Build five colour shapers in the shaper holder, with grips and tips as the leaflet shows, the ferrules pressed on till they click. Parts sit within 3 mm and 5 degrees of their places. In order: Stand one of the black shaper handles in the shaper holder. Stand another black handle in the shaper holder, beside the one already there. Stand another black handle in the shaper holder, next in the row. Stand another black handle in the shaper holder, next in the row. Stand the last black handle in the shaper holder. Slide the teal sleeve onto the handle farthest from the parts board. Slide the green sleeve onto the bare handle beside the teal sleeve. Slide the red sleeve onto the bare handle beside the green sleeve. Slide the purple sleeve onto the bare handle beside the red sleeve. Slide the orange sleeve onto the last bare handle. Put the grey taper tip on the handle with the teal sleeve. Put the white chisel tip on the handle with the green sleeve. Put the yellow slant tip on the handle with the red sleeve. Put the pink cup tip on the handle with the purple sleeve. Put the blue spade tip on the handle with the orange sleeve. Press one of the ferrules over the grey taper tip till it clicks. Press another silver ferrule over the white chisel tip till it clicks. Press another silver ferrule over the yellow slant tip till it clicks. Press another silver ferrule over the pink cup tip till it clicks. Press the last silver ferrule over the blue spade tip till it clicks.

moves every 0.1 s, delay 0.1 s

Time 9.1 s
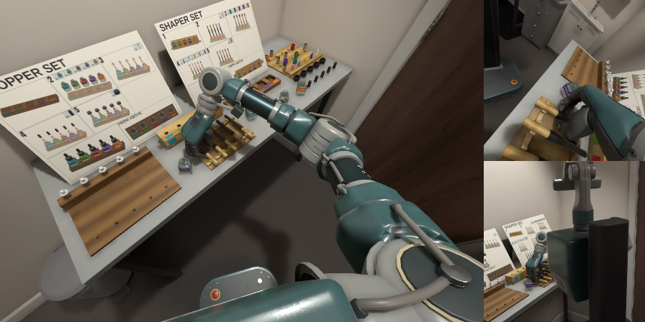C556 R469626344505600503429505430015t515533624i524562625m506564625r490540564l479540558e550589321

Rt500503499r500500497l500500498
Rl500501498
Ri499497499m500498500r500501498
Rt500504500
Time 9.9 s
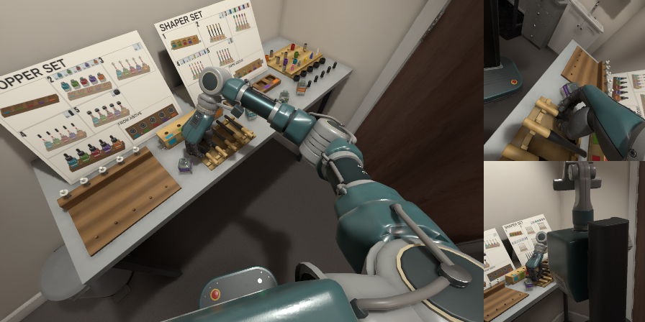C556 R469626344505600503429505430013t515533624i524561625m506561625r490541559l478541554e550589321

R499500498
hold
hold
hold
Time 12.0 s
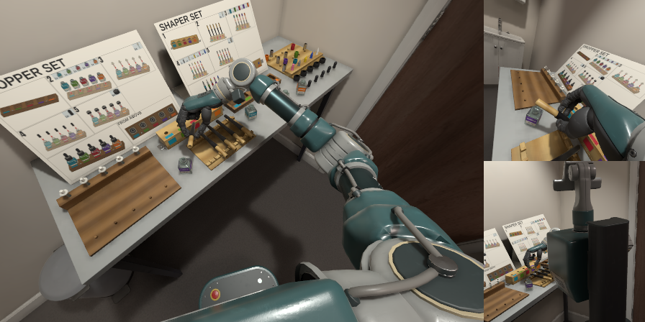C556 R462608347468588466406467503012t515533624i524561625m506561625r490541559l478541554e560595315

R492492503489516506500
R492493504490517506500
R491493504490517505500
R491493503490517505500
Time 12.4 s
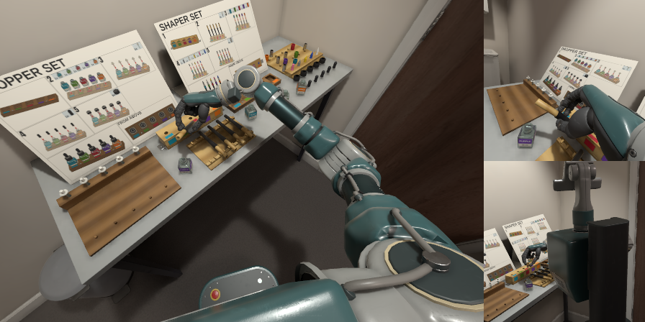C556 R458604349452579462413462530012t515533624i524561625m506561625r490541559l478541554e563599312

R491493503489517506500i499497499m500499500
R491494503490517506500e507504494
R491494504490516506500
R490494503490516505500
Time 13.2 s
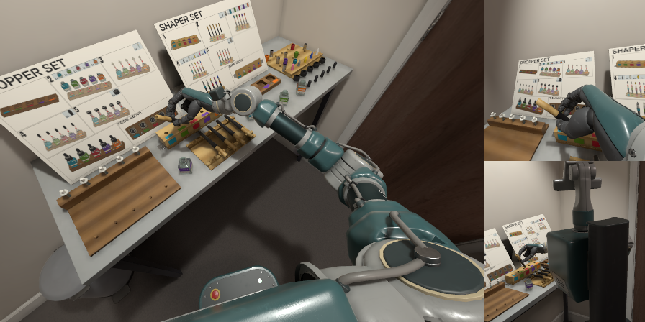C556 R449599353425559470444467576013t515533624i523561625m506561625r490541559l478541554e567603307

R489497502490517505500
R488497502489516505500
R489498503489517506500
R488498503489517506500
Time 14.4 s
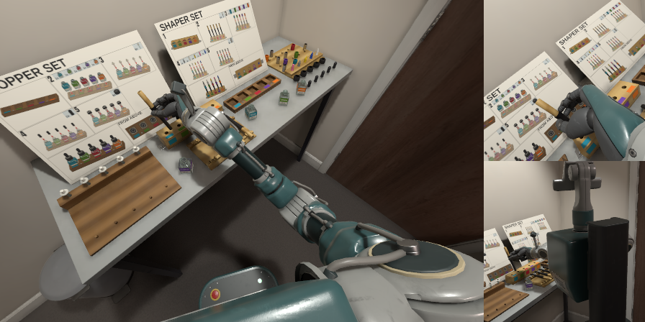C556 R436596360407534511513504599013t515533624i523561625m506561625r490541559l478541554e538624292

R491502501493512504500e487497503
R495502500496507502500e493498502
hold
hold
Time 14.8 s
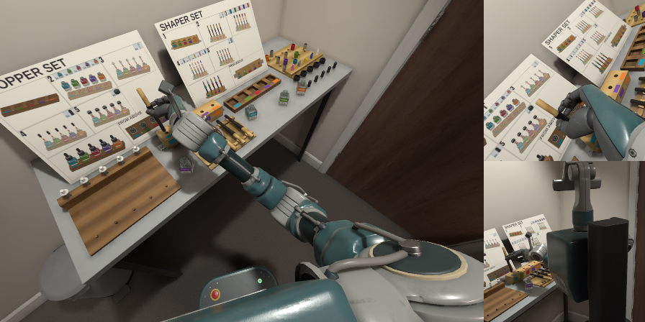C556 R433597361408531523529515595013t515533624i523561625m506561625r490541559l478541554e533623293

hold
R499506501500499498500e507496507
R499512504500498497500e513492513
R498512505e513491514
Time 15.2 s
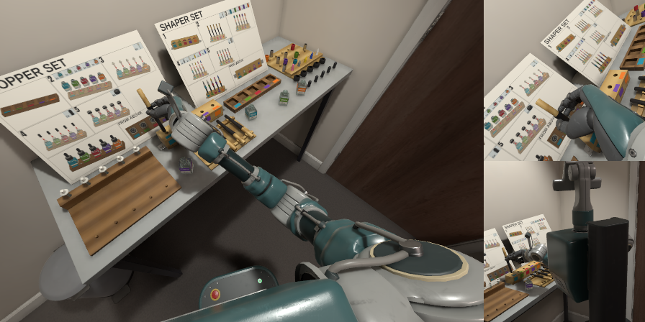C556 R433599362408532523528514595013t515533624i523561625m506561625r490541559l478541554e534622294

R497507503e507492510
R495502501e503493508
R495502501e502494507
R495503503e499496506
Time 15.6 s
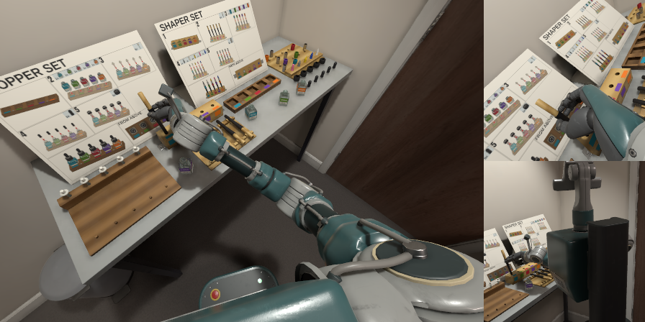C556 R432602363408533522528514595013t515533624i523561625m506561625r490541559l478541554e537619298

R494503504e496497504
R496503502
R499502499
hold
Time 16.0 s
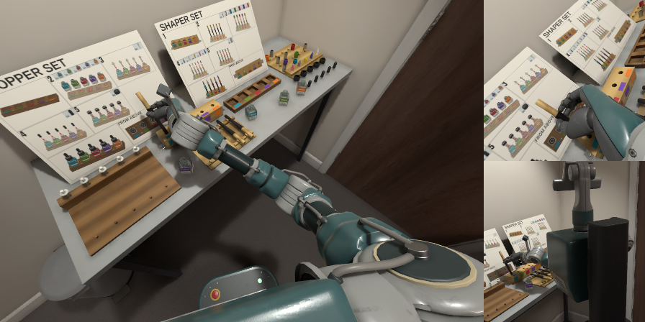C556 R430603365408533522528514595013t516533624i523561625m506561625r490541559l478541554e537618299

R501500498
hold
hold
Rt499506499
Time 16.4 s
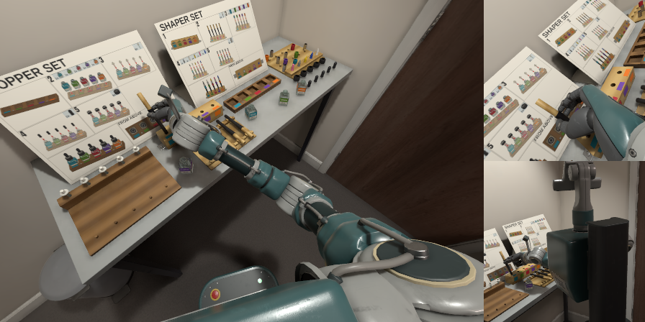C556 R431603365408533522528514595013t516533624i523561625m506561625r490541559l478541554e537618299

R501499497502500501500
R504499494504500504500
R508499492506500507500
R509499491507500508500
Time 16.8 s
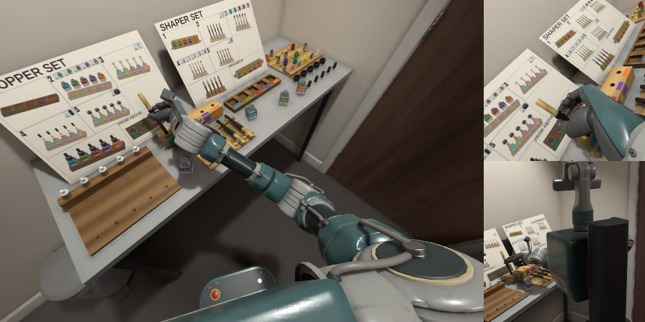C556 R432603363407529523527512595012t515534625i523561625m506561625r490541559l478541554e538620297

R508500491508500510500
R508503492510500511500
R507506492510500512500
R506509493508500510500
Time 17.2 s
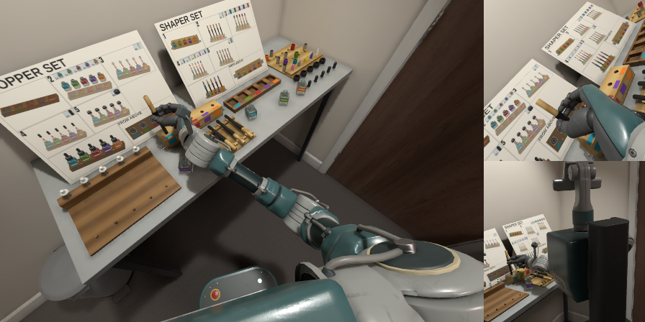C556 R435603361404513525526504596012t515534625i523561625m506561625r490541559l478541554e542626289

R504511494506500507500
R502514497503500502500e500506487
R500515498501499498500e504501498
R499512500499499495500e507497507
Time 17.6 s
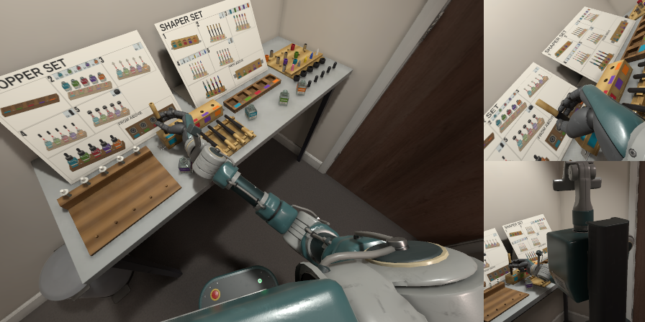C556 R437608359403504526526500597012t515534625i523561625m506561625r490541559l478541554e542631279

R499508499499499495500e506496508
Rt501505498i500497500
R500502499
hold
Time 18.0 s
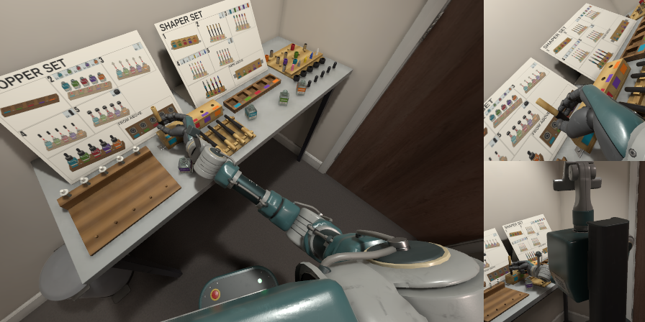C556 R437610359403509524524500597012t515534624i524562626m506561625r490541559l478541554e544630281

hold
R499500499499500500500t500504499i500497499
Rt500501500i500499500m500499500
R499500499t500499500i500501500m500501500
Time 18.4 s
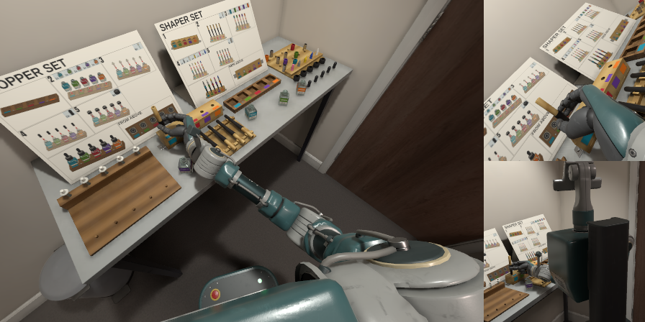C556 R437611359403509524524501597012t516534624i524561626m506561625r490541559l478541554e544630281

Rt500499500i500502500m500502500
Rt500498500i500502500m500503500
Rt500498500i500503500m500503500
Rt500494500i500506500m500505500r500500501l500499501
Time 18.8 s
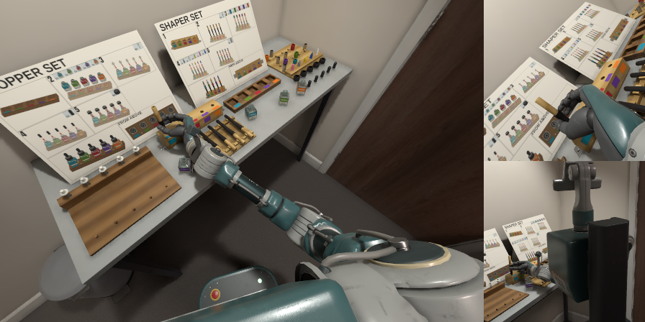C556 R437611359403509524524501597017t516532624i524564626m506564625r490541559l478541554e544630281

Rt499495500i500504500r500500502l500498503
Rl500499504
Rr500500502l501499504
Ri499500499r500500502l501500502
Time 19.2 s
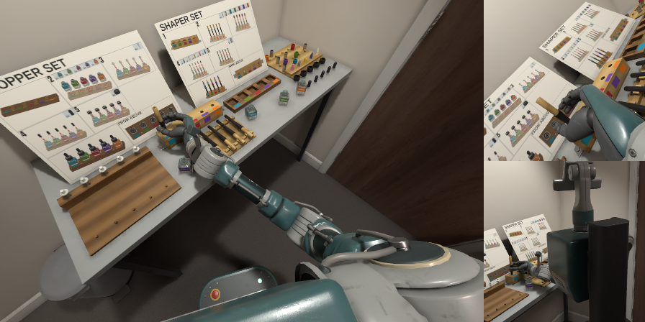C556 R437611359403509524524501597026t515527624i524568626m506568625r490541561l478539557e544630281

Rt500499500
Rr500500502l500500501
R505499497
R515498495r500500502
R520498494502498499500t500502500m500499500r500499502
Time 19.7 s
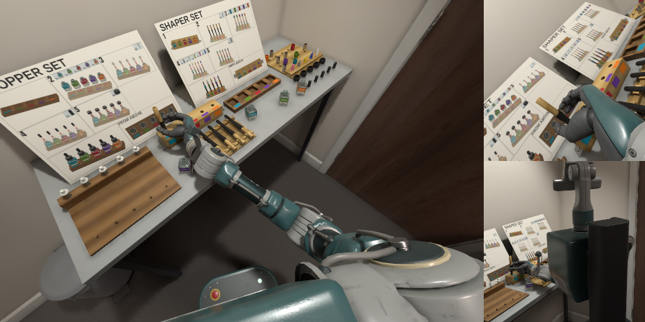C556 R437611359403509524524501597027t515526624i523568625m506568625r490541564l479539560e545630281

R517498495505495497500t500506499i500498500m500497499r500499500l500500498
R510497498508491495500t500501500i500501500m500499500r500499501l501500500
R507497499509487493500i500499500
R507497500510485492500l500500501
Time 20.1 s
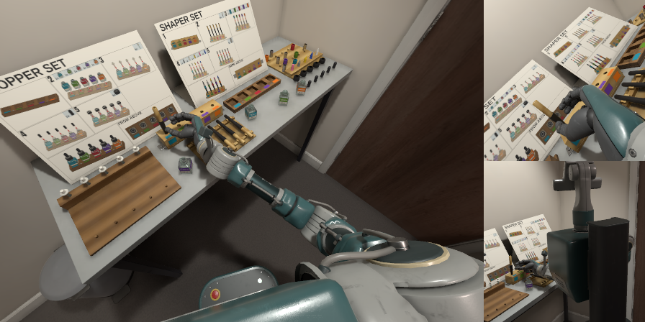C556 R444610357402512519518494598022t515529624i523567625m506566625r490540565l479539559e555627283

R508497499511485492500
R508497499512485492500
R507497499511485492500
R507497499511484491500
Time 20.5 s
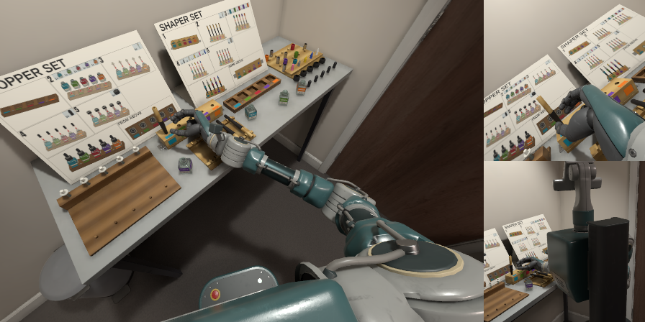C556 R447610357402521501497478598024t515527624i523567625m506567625r490540566l479539560e567616294

R507497499511484491500
R507497499511485492500
R506497499511485492500
R506497499511485492500
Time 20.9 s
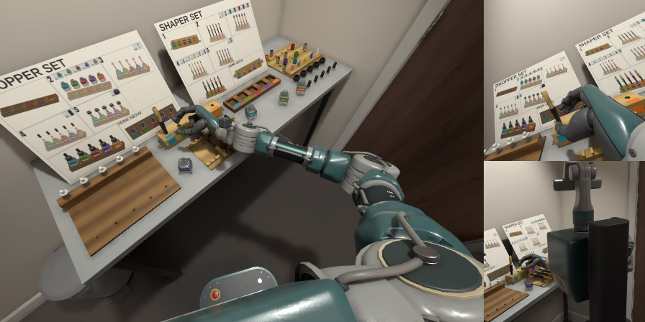C556 R450609356407533485473466590024t515527624i523567625m506567625r490540566l479539560e575600306

R507497499511485491500
R507498498511485491500
R506497498511485491500e499469515
R505498498511485492500
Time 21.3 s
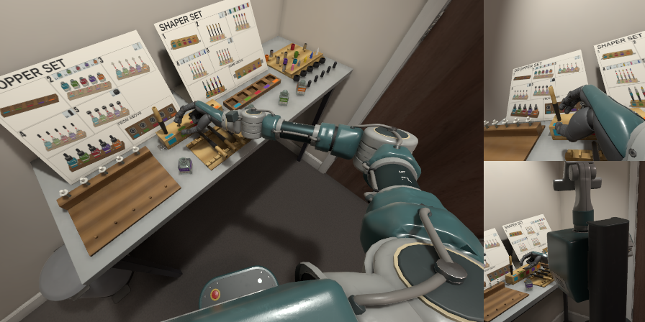C556 R453609355416547473451457576024t515527624i523567625m506567625r490540566l479539560e577584314

R505498498511485492500
R505498498511485492500
R505497497511485491500
R505498497511485491500
